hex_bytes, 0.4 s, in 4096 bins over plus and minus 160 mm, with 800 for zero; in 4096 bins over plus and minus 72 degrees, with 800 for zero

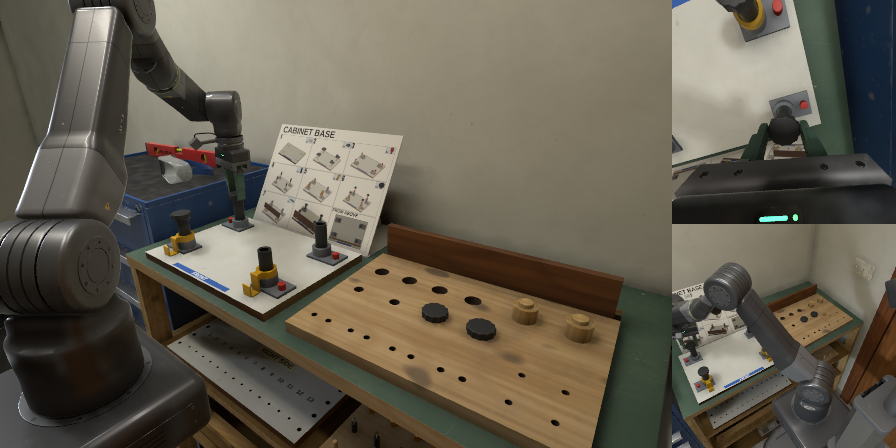R -278 325 1051, 0 100 0, -61 0 80, 44. Base. Camera 443, -1 37 93, 100 4 0

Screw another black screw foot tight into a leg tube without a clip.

80A803803804807D3AA0D800800800
